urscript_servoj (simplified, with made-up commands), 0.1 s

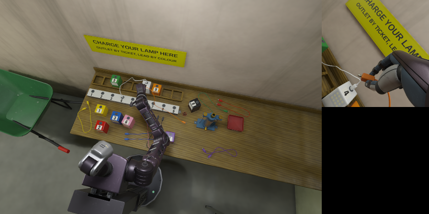R joints 40 11 -40 97 4 -58 21, 622 23 257, 53 7 -84, 77 38 51, 4, tips 16 26 105, 17 47 106, 5 38 53, -8 36 47, -18 35 43. Torso joints 815. Base. Camera 68 -261 1387, 36 9 -93, 21 -98 -1
servoj([0.6948, 0.1912, -0.6917, 1.6855, 0.0636, -1.0088, 0.3716])
rq_move(243)
set_thumb([0.016, 0.026, 0.105])
set_index([0.017, 0.047, 0.106])
set_middle([0.005, 0.038, 0.053])
set_ring([-0.008, 0.036, 0.047])
set_little([-0.018, 0.035, 0.043])
set_torso([0.815])
set_base([0.000, 0.000, 0.0000])

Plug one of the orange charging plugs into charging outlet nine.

servoj([0.7230, 0.2218, -0.7360, 1.6063, -0.0037, -1.0157, 0.3648])
rq_move(255)
set_thumb([0.017, 0.048, 0.097])
set_index([0.018, 0.026, 0.096])
set_middle([0.005, 0.037, 0.052])
set_base([0.000, 0.000, -0.0001])
